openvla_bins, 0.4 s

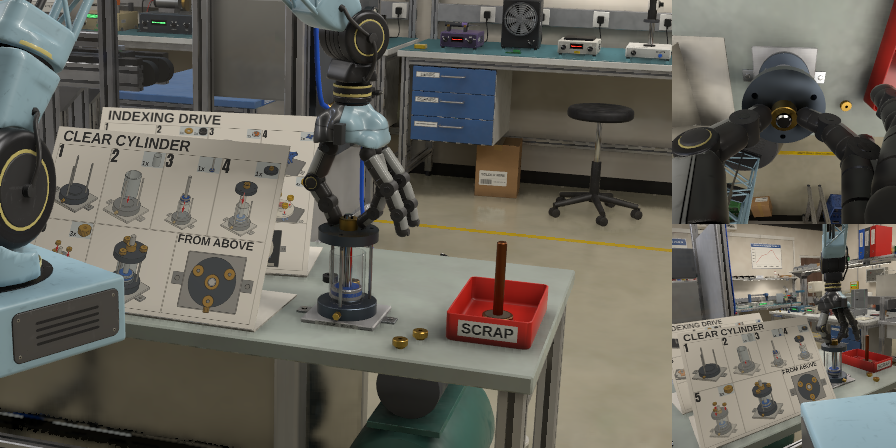R 21 -16 1757, -2 97 26, 94 10 -31, 24, tips 0 -25 175, 30 94 176, 0 23 178, -30 95 176. Camera 602, 2 -97 -26

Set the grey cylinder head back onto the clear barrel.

128 136 130 128 128 128 16 128 128 128 128 128 128 128 128 128 128 128 128
